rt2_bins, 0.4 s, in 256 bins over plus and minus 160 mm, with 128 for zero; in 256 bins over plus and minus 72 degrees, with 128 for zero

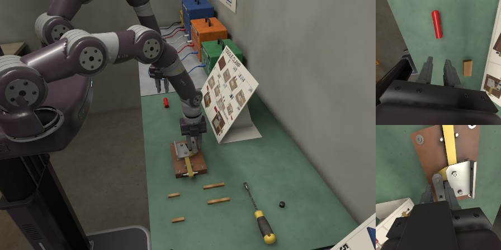R 478 44 52, 1 1 -100, -100 5 -1, 30. L 392 381 131, 0 0 -100, 94 -35 0, 28. Base. Camera 359 -769 758, 10 80 -59, 99 -16 -6

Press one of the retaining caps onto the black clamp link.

0 112 81 148 128 128 170 152 128 128 128 128 128 128 179 128 128 128
